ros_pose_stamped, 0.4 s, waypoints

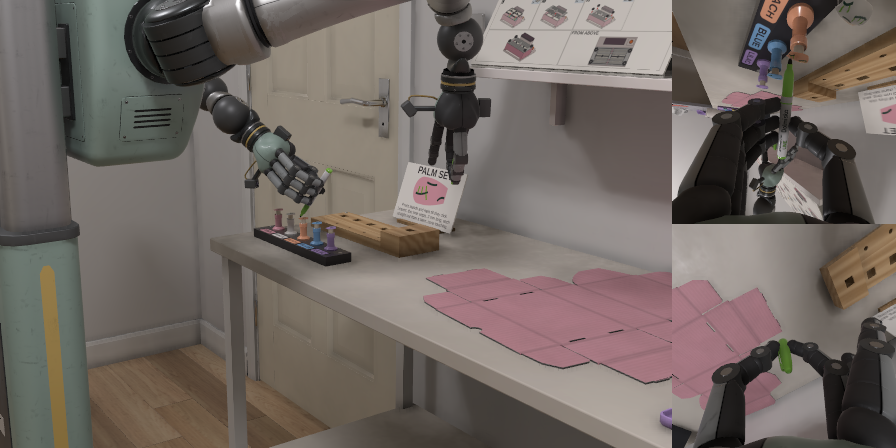R 575 -211 182, 6 9 -99, 49 86 10, 5, tips 0 -12 144, 23 89 140, 0 10 145, -23 78 145. L 455 62 125, 37 -73 -58, 89 45 0, 6, tips 0 13 144, 23 -11 146, 0 -11 146, -23 -11 146. Base. Camera -445 -1340 448, 55 80 -23, 83 -56 -1
right_pose: {position: {x: 0.5746, y: -0.2109, z: 0.1816}, orientation: {x: 0.256, y: 0.965, z: 0.049, w: 0.016}}
right_gripper: {position: 0.0049}
right_thumb: {thumb_x: 0.0000, thumb_y: -0.0122, thumb_z: 0.1436}
right_index: {index_x: 0.0230, index_y: 0.0889, index_z: 0.1401}
right_middle: {middle_x: 0.0000, middle_y: 0.0103, middle_z: 0.1455}
right_ring: {ring_x: -0.0230, ring_y: 0.0776, ring_z: 0.1449}
left_pose: {position: {x: 0.4551, y: 0.0617, z: 0.1251}, orientation: {x: 0.466, y: 0.756, z: -0.242, w: 0.391}}
left_gripper: {position: 0.0059}
left_thumb: {thumb_x: 0.0000, thumb_y: 0.0129, thumb_z: 0.1443}
left_index: {index_x: 0.0230, index_y: -0.0108, index_z: 0.1460}
left_middle: {middle_x: 0.0000, middle_y: -0.0106, middle_z: 0.1461}
left_ring: {ring_x: -0.0230, ring_y: -0.0105, ring_z: 0.1461}
base: {forward: 0.0000, left: 0.0000, turn_left: 0.000}

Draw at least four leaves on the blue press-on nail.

right_pose: {position: {x: 0.5745, y: -0.2108, z: 0.1817}, orientation: {x: 0.256, y: 0.965, z: 0.049, w: 0.016}}
right_gripper: {position: 0.0000}
right_thumb: {thumb_x: 0.0000, thumb_y: 0.0174, thumb_z: 0.1261}
right_index: {index_x: 0.0230, index_y: 0.0898, index_z: 0.1395}
right_middle: {middle_x: 0.0000, middle_y: -0.0356, middle_z: 0.1075}
left_pose: {position: {x: 0.4564, y: 0.0555, z: 0.1262}, orientation: {x: 0.533, y: 0.740, z: -0.240, w: 0.334}}
left_gripper: {position: 0.0000}
left_thumb: {thumb_x: 0.0000, thumb_y: -0.0174, thumb_z: 0.1270}
left_index: {index_x: 0.0230, index_y: 0.0074, index_z: 0.1371}
left_middle: {middle_x: 0.0000, middle_y: 0.0091, middle_z: 0.1364}
left_ring: {ring_x: -0.0230, ring_y: 0.0100, ring_z: 0.1355}
base: {forward: -0.0001, left: -0.0001, turn_left: 0.000}
